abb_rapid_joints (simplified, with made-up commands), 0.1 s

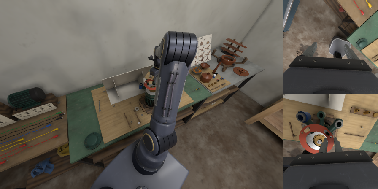R joints 18 17 -33 91 -5 60 -42, 334 -539 247, -1 0 -100, -9 -100 0, 21. L joints -33 32 -77 86 16 73 -26, 436 399 324, 0 -1 -100, 26 -96 1, 92. Torso joints 565. Base. Head -46 52. Camera 25 -55 793, 43 -45 -78, -72 -69 0
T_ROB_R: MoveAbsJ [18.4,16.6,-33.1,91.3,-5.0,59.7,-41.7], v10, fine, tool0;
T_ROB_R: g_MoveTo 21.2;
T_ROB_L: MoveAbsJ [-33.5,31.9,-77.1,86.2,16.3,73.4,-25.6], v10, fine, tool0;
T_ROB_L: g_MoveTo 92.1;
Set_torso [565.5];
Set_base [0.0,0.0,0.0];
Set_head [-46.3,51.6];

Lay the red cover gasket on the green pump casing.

T_ROB_R: MoveAbsJ [18.5,15.8,-33.3,93.1,-5.4,58.1,-41.9], v80, fine, tool0;
T_ROB_R: g_MoveTo 0.5;
Set_base [0.1,0.1,0.0];
